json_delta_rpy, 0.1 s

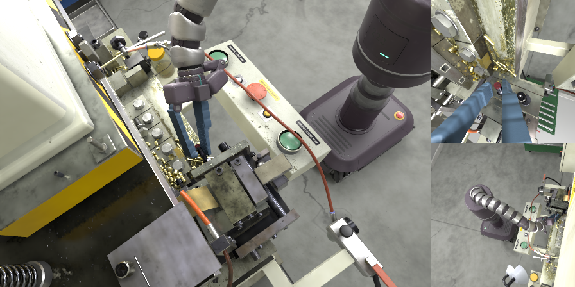R 761 -5 955, 39 68 -63, -85 1 -52, 27. Camera 777 290 1656, -7 -38 -92, -83 54 -16

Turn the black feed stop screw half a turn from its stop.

{"arm": {"position": {"x": 0.6, "y": -0.6, "z": -0.6}, "rotation": {"roll": 0.0, "pitch": -4.4, "yaw": -0.3}}}
